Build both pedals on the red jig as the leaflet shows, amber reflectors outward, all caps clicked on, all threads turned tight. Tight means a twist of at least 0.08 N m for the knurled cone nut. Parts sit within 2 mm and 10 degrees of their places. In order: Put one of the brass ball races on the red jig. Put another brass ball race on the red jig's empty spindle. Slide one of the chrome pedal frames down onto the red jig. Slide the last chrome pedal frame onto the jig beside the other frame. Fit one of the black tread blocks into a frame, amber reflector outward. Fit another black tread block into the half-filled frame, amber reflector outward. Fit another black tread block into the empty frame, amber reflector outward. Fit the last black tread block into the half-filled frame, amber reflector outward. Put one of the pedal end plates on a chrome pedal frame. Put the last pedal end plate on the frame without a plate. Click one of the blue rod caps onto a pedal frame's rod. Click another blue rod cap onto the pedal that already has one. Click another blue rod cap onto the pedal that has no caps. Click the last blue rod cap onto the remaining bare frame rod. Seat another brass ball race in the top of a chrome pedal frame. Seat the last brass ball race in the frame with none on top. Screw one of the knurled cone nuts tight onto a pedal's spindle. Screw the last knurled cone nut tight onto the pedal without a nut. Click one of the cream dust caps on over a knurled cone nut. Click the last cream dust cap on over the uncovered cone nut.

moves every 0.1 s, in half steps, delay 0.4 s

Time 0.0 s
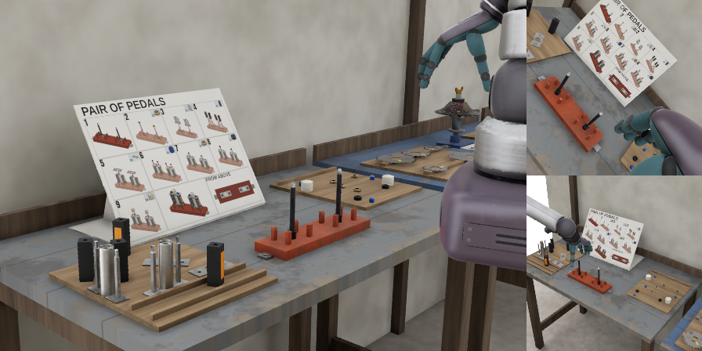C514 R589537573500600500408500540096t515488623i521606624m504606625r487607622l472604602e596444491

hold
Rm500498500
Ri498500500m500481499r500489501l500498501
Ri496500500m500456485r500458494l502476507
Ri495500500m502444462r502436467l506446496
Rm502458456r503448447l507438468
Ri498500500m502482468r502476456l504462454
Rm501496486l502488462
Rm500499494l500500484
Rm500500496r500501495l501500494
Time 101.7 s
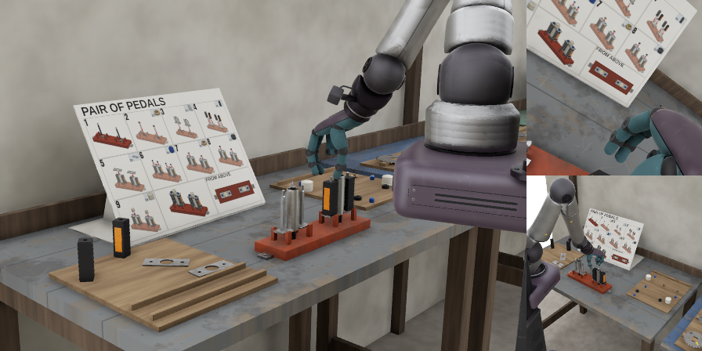C514 R532583592498600500433499574037t515521624i524573625m506573625r490540563l478540558e595455563

R373506443500478500500e407514510
R373510443500478500500e405520511
R373512443500476500500
R373516442500476500500
R373518442500476500500
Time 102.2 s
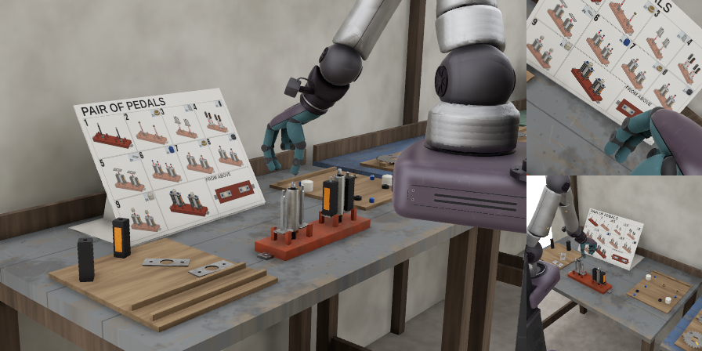C514 R511579583499600499426499567036t515521624i524573625m506573625r490540566l478540559e577451558

R375518442502478501500
R375518444502478501500e405536489
R375518444502478501500e407538483
R375518444500476500500e409540477
R375518444500478500500e410544471
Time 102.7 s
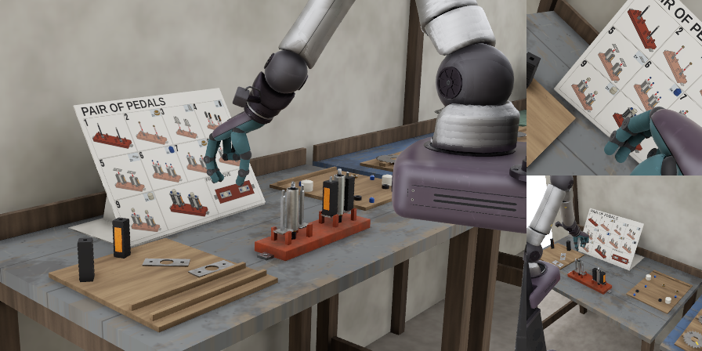C514 R484582571499600499416500554036t515521624i524573625m506573625r490540566l479539560e557456559

R379518445502480501500e414546472
R390518451502486501500e423548477
R406516459
R431514471500496500500
R454510480
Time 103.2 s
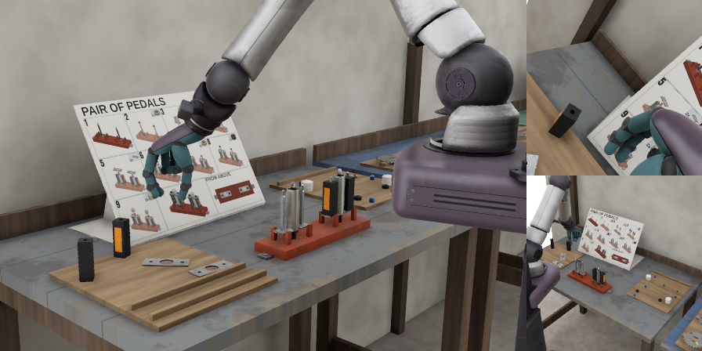C514 R454587559500600500407500538036t515521624i524573625m506573625r490540566l479539560e537464555

R472506488
R483504493
hold
R498500499
R502500501
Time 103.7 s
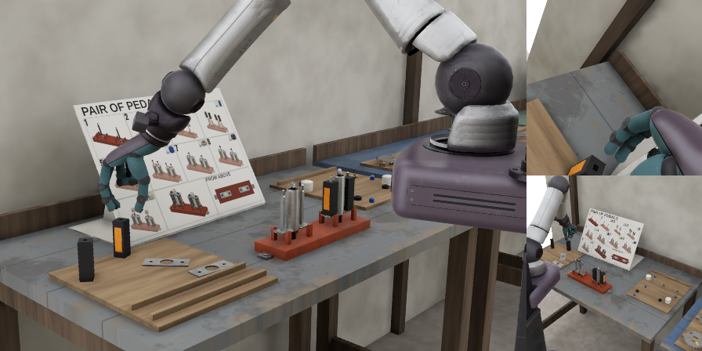C514 R438591551501600500406501533036t515521624i524573625m506573625r490540566l479539560e524473552

hold
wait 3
R504498501
hold
R504498501
hold
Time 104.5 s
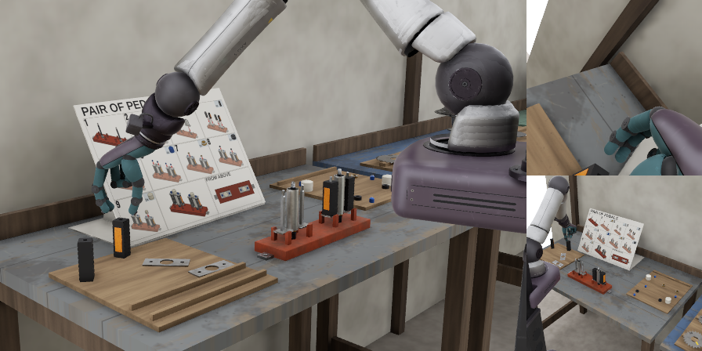C514 R436591550501600500406500533036t515521624i524573625m506573625r490540566l479539560e522475552

hold
R502514501499498502500
R501528498
R501538498
R501536498500498500500
R502528501
R504520501
hold
R502504501
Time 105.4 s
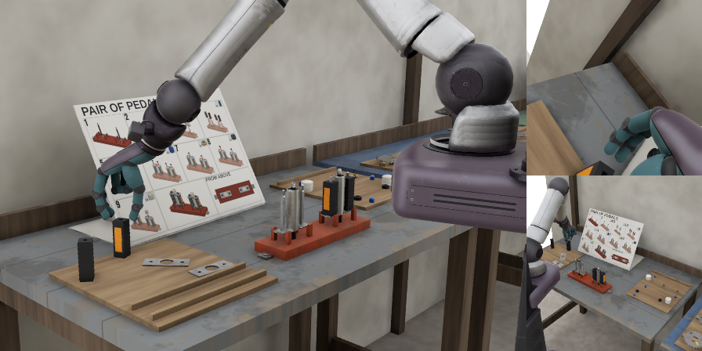C514 R435595550500600500405500532036t515521624i524573625m506573625r490540566l479539560e521477552

hold
hold
hold
Rt500504500i500495500m500495500
R502500501
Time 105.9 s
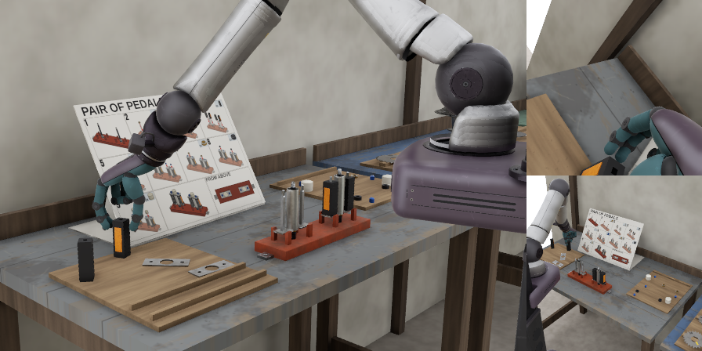C514 R435599550500600500405500531036t515521624i524573625m506573625r490540566l479539560e519479552

Ri500495500m500495500
Rt500503500i500495500m500495500
R504500501t500503500i500495500m500495500
Ri500495500m500495500
Rt499503500i500495500m500495500
Rt499503500i500495500m500495500
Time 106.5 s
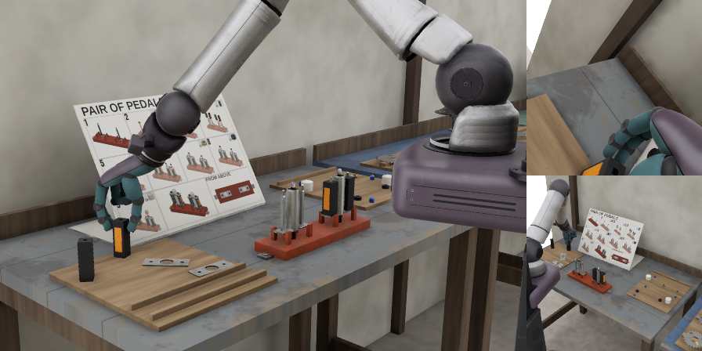C514 R435600550500600500405500531028t515525624i524568625m506568625r490540566l479539560e518480552

Rt500499500i500499500m500499500
Rt501505499i499498499m500498499r500500499
Rt501512497i499496498m500496498r500500497l500500498
R502498501t502516496i499494498m499494497l501500497
R502490501t501514496r500500497
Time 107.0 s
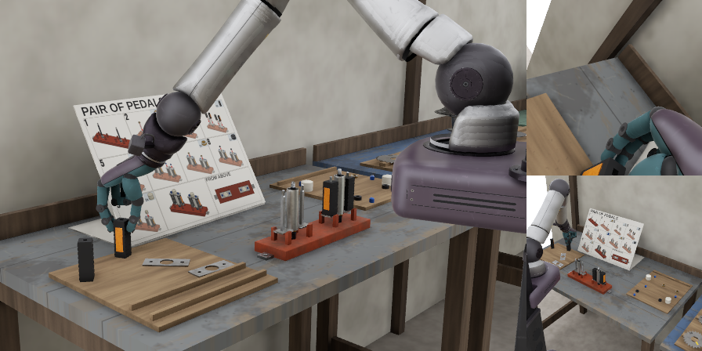C514 R435600550500600500405500531020t515527624i524562626m506562626r490540566l479539560e518480552

R504480501t501514496i499492498m499493497r500500497l501501497
R510466501r500500497
R524454503r500500497l500500498
R550442508499506502500r500500497l500500498
R579434515500510500500
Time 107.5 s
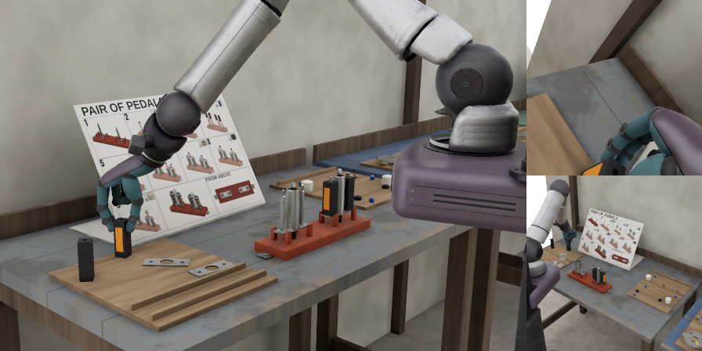C514 R435600550500600500405500531017t515529624i524561625m506561625r490540563l479539557e519479552

R604434521500516500500r500501497l500501498
R618436525500520500500
R626442525500524500500
R630446526500524500500r500501499l500501499
R632448525501524498500
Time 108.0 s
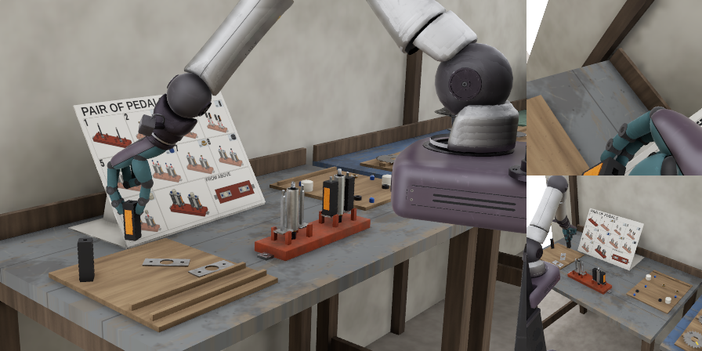C514 R440592551500600500406500533017t515529624i524561626m506561625r490540559l479540554e526470550

R632450525499524498500
R632452525499526498500r499501499l500501499
R632456525498526499500
R634460527500524500500
R632464525500522500500
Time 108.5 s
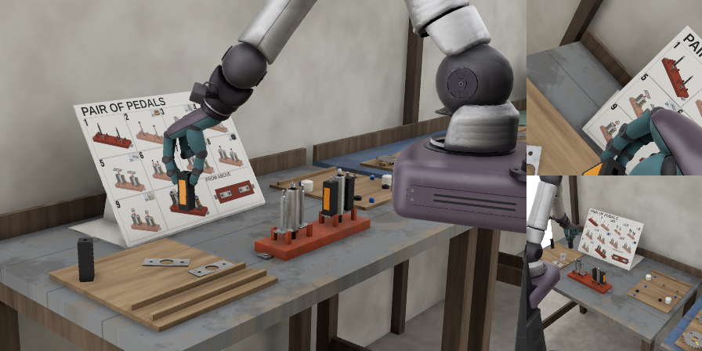C514 R464579556499600500412499547017t515529624i524561626m506561625r490541557l478541552e545455546

R620474523501518498500
R604488521501512498500
R576504516501508498500
R549514510
R525518505
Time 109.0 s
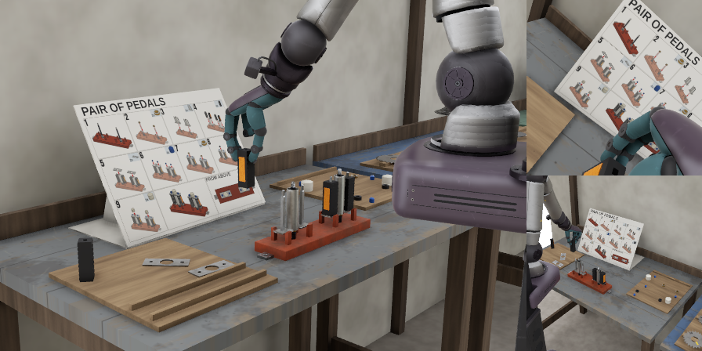C514 R494568562499600500422499563017t515529624i524561626m506561625r490542556l478542551e567444533

R510516501
R504512499
hold
hold
hold
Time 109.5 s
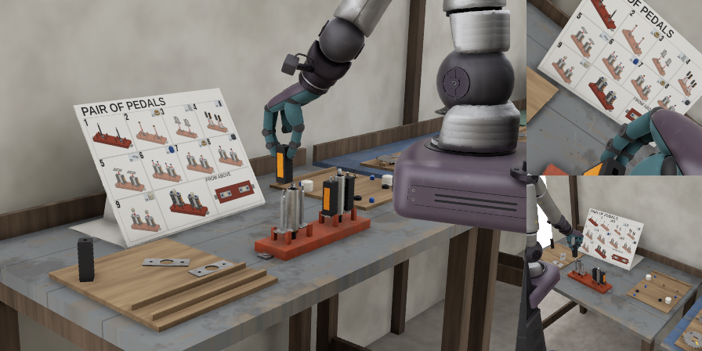C514 R510568565500600501426500568017t515529624i524561626m506561625r490542556l478542551e575443527

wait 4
R500500500
hold
hold
hold
R501500504497500503500
R498502506496498505500
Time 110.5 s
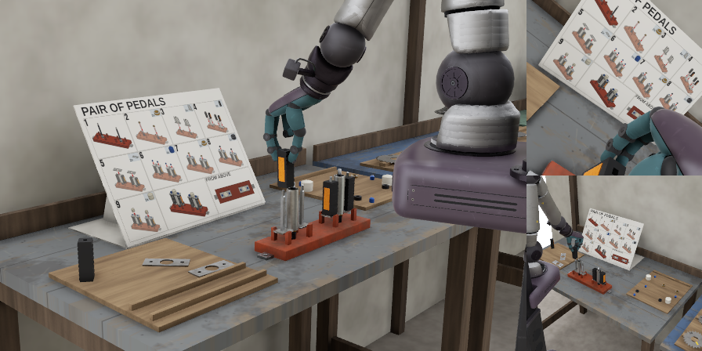C514 R510569565500600500426500568017t515529624i524561626m506561625r490542556l478542551e574443528

R498506506496498507500
R499506504
R500508500
R502508501
R502508499
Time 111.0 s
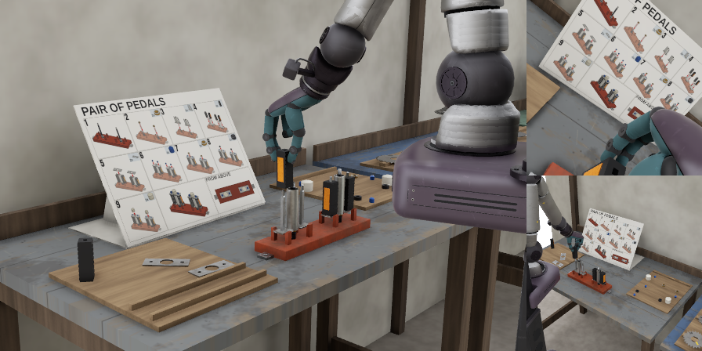C514 R510570565499600499426500567017t515529624i524561626m506561625r490542556l478542551e574443529

R502508501
R502508501
hold
R502504501
hold
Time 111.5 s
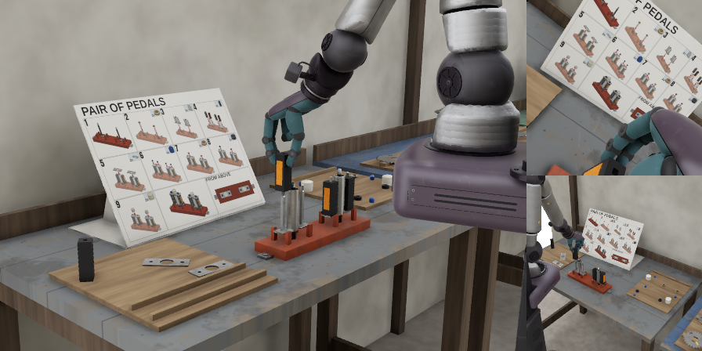C514 R509572566497600498426499567017t515529624i524561626m506561625r490542556l478542551e573444533

hold
hold
R500502500
R500506500
R500510500
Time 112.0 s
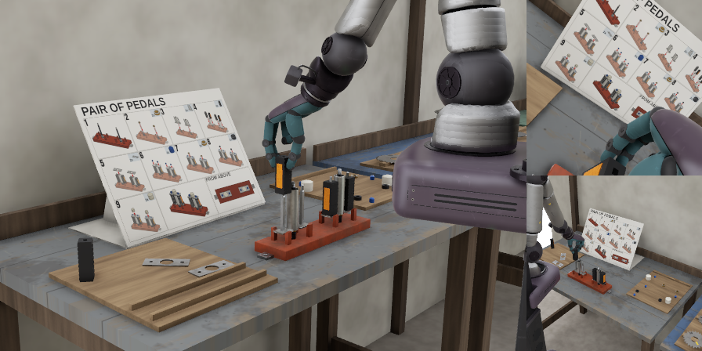C514 R509573566497600498426499567017t515529624i524561626m506561625r490542556l478542551e573444535

R502514501
R502524499
R502536501
R502552501
R502564501
R502562499
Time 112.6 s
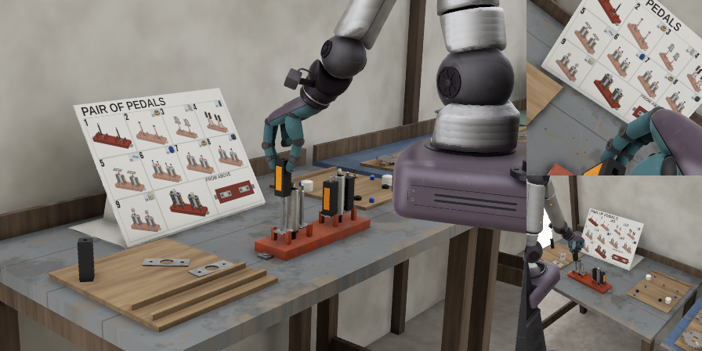C514 R509574566497600498426499567017t515529624i524561626m506561625r490542556l478542551e571445538

R502554499t500513497i499491497m500494498r500501500
R502540499
R502528499
R502518501
R502512501
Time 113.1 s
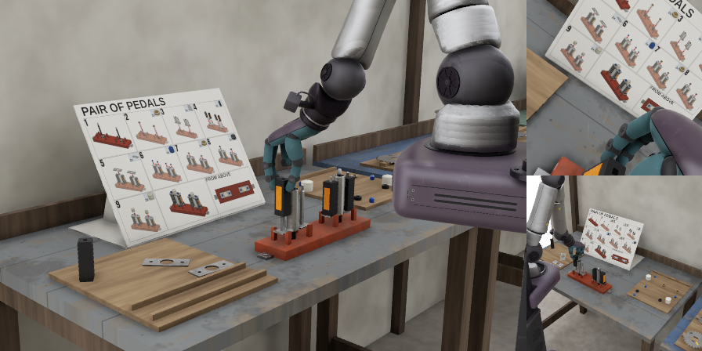C514 R509584566497600498426499567017t515529624i524561626m506561625r490542556l478542551e564451553

hold
hold
hold
Rt501511497i499495498m500496498
R502498501t500504499i499498499m500498499
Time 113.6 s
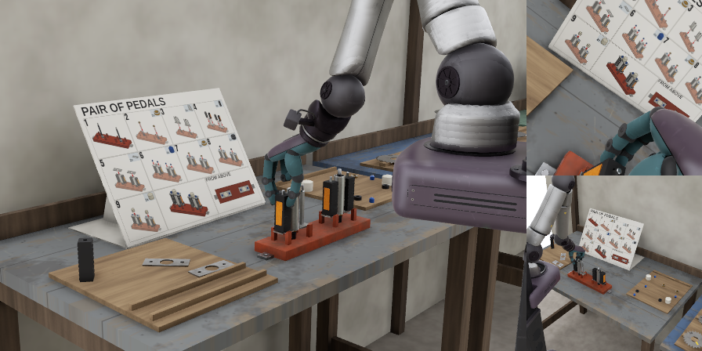C514 R509591566497600498426499567017t514528624i524560625m506561625r490543556l478542551e559457562

R502494501t500499500i500501500m500501500
R502492501t500497500i500503500m500503500
R502488499t500495500i500505500m500505500
R502484499t500491500i500512500m500511500r500498504l500498503
R501476498t501495500i500509500m500509500r500499504l500499503
R499468498t501499500r500498507l501498505
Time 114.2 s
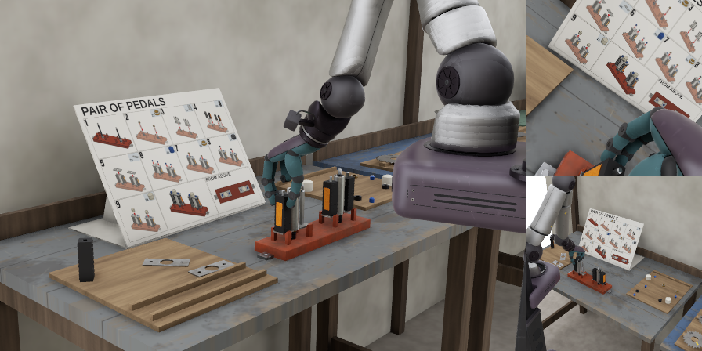C514 R509591566497600498426499567020t514526624i524561625m506562625r490543556l478542551e559457562

R492462493l501499502
R477458487500498500500r500500504l501498504
R448464472500492500500r500500502e495482453
R417474455500484500500r500500502e473494465
R396488442500472500500l500500502
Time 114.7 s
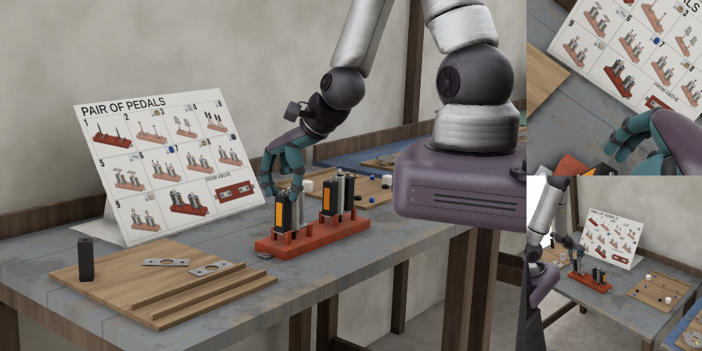C514 R509587566497600498426499567037t515520624i524572625m506573625r490541562l478540555e561453557

R383498436500464500500r500500501
R381504436501458498500r500500501
R380508435502456499500
R380510435502454501500
R380512435502454501500
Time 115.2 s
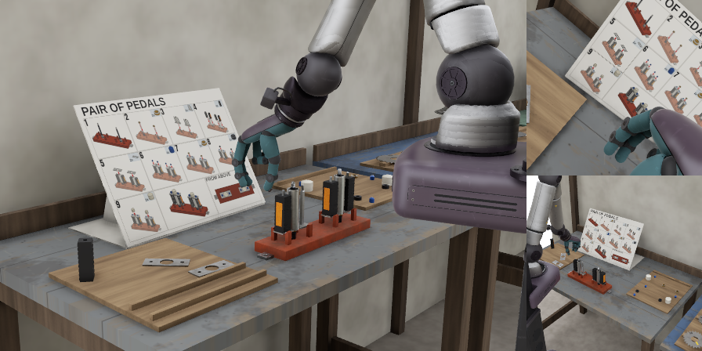C514 R495581558497600498419499559036t515521624i524572625m506573625r490540565l479539559e559450548

R381512436500454500500
R381514436500454500500
R381514436502454501500
R381516436502454501500
R381516436502456501500
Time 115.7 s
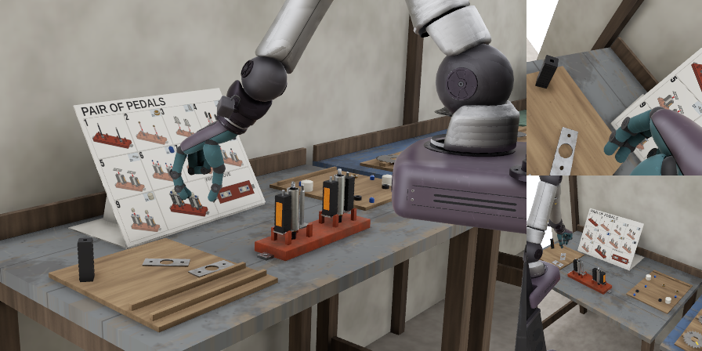C514 R469584545499600499405500530036t515521624i524572625m506573625r490540566l478539559e544456546

R383516436502460501500
R396516442502470501500
R412514451501480502500
R437512465499488502500e457538454
R457508477e471528464
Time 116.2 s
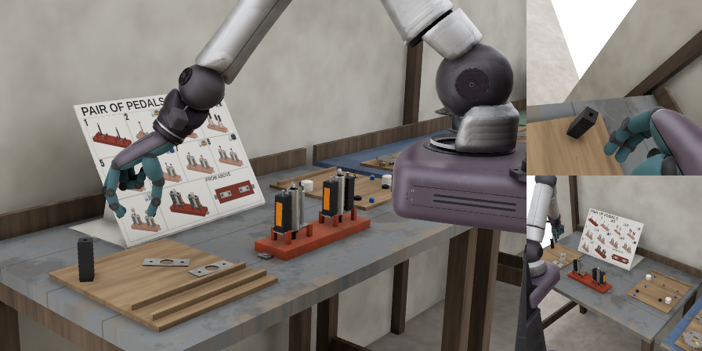C514 R444587531500600500400500497036t515521624i524572625m506573625r490540566l478539559e527465538

R475506486e480520475
R486504492e487514488
R495504496e493508496
Re496506499
hold
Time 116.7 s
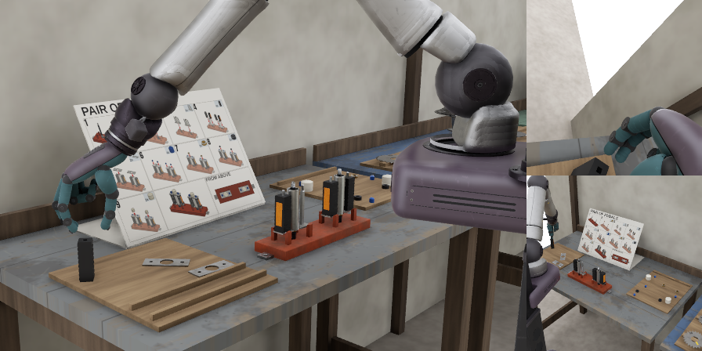C514 R428590522500600500401500484036t515521624i524572625m506573625r490540566l478539559e515474527

R502498501
hold
hold
hold
hold
R504496501
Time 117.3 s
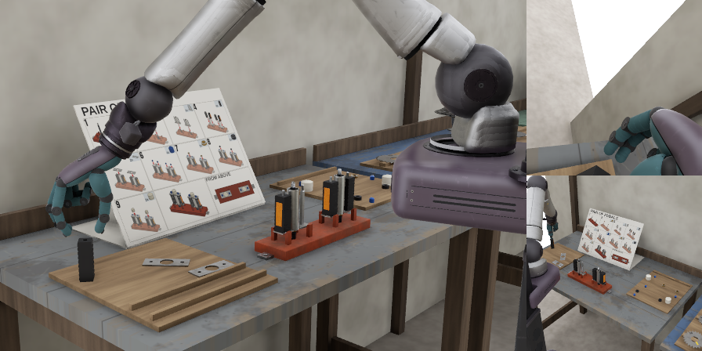C514 R426591521500600500401500484036t515521624i524572625m506573625r490540566l478539559e514475525

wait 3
R503514503500498500500
R503530505500496500500
R503540505
R501538504
R502528501
R502518501
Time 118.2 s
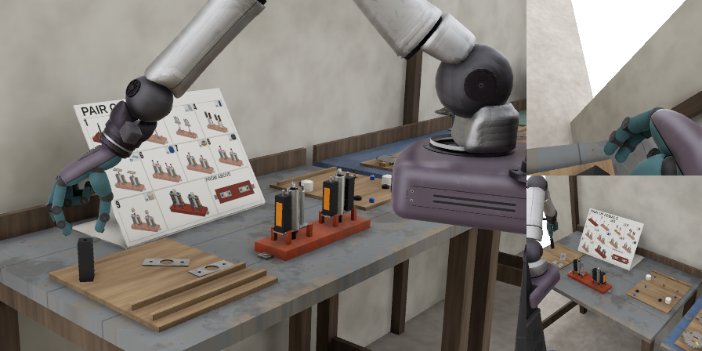C514 R426591521500600500401500484036t515521624i524572625m506573625r490540566l478539559e514475525

R502510501
hold
R502500501
hold
hold
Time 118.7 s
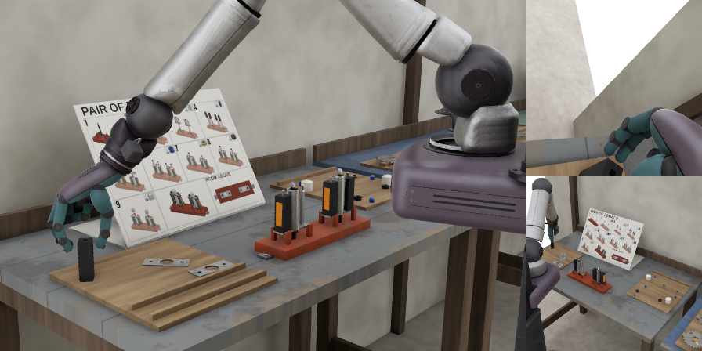C514 R426598522500600500402500483036t515521624i524572625m506573625r490540566l478539559e511480530

R504500501t500505500i500495500m500495500
hold
Rm500495500
Rt500504500i500495500m500495500
Rt500504500i500495500m500495500
Rt500504500i500495500m500495500
Rt500504500i500495500m500495500
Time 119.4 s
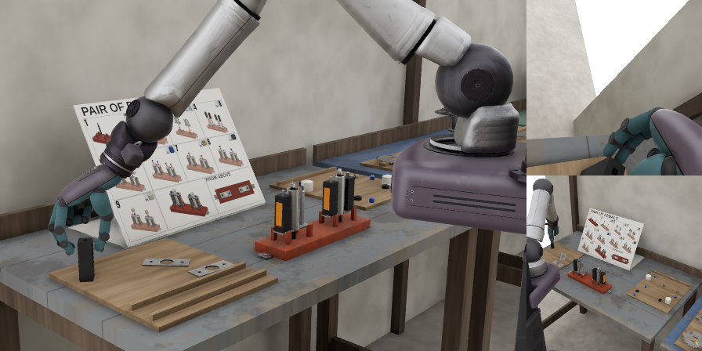C514 R426600522500600500402500483029t515525624i524568625m506569625r490540566l478539559e511481531

Rt500499500i499500500m500497500
Rt500505499i499498499m500498499r500500499
R502500501t501512497i499496499m500497498r500500497l501501498
Rt501516495i499493498m500495497
R502498501r500500497l501501497
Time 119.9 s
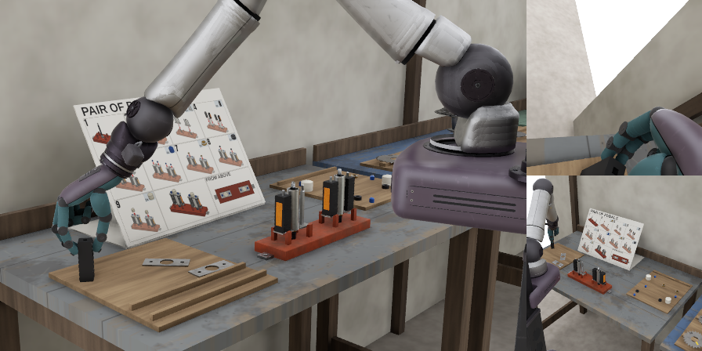C514 R426600522500600500402500483020t515528625i524563626m506563626r490540566l478539559e511481531

R502490501t501514496i499492497m499493497r500500497
R504480501m499492497l500500498
R511466505r500500497l500500498
R521456513l500500498
R546446526500504500500
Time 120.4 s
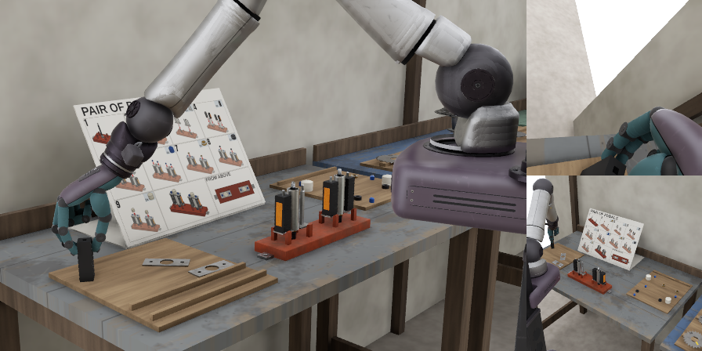C514 R426600522500600500402500483017t515530624i523563626m507563625r490541563l479540557e511481531

R571438542500510500500i499493498m500494498r500501497l500501498
R593438553500518500500
R605440560500526500500
R611444562501532498500m500493497r500501498l500501498
R614446565501536498500
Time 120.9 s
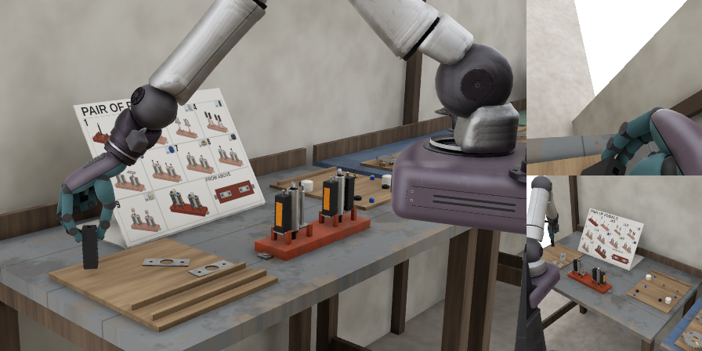C514 R429593523500600500401500483017t515530624i524562625m506562625r490540560l479540554e515475531

R616448566501538498500
R616452566500540500500
R616454566500540500500
R616456566500538500500
R617456568500538500500
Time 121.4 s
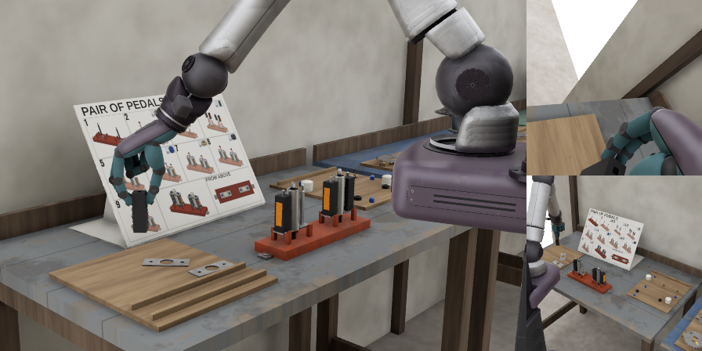C514 R447582534500600500400500499017t515530624i524562625m507562625r490542557l478541552e532460536

R616458568500538500500
R609464562501536498500
R599468554501532498500
R590472550498528499500
R586476548498528499500e544488450
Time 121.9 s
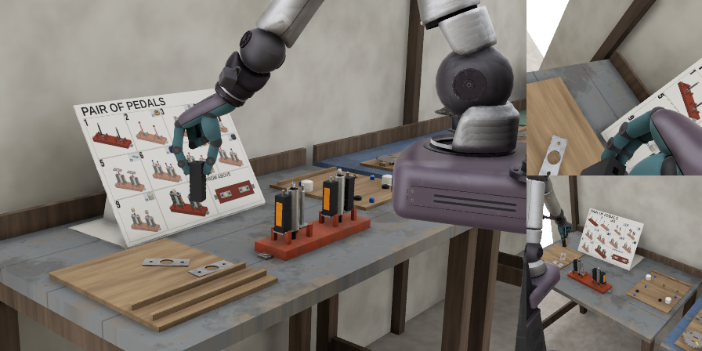C514 R471572548500600500404500527017t515530624i524562625m507562625r490542556l478542551e552449532

R585480550500528500500e540492456
R589484551500528500500e542494464
R601488559500528500500
R597496558501524498500
R574504545501516498500
